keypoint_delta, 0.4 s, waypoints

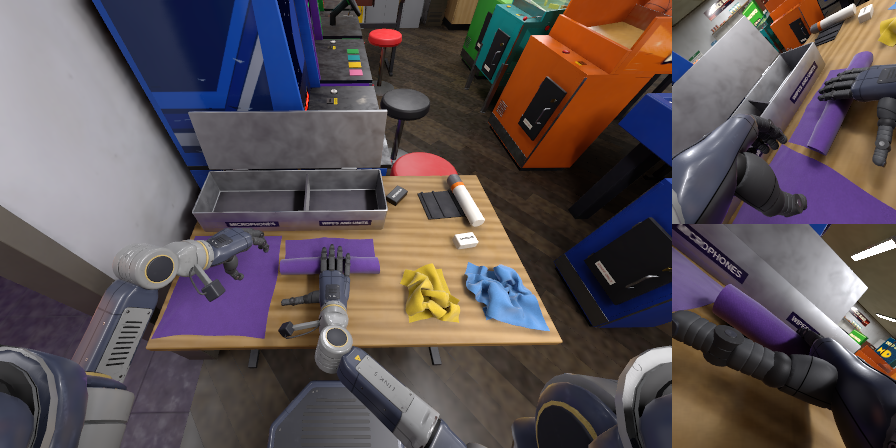R -21 680 315, 0 88 47, -1 -47 88, 96, tips 123 7 36, 26 141 100, 4 150 106, -18 145 97, -40 124 83. L -203 547 312, 10 99 14, -55 17 -82, 70, tips 15 -4 125, 21 -89 126, 4 -89 125, -13 -90 122, -28 -91 109. Base. Head 0 52. Camera 660, 0 79 61, 100 0 0

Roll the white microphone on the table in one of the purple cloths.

R500501513499500498499500499t500500500i500499500m500500500l500499501 L500500500503499504497501497t500500500i500500500m500500500r500501500l500500500 B500500500
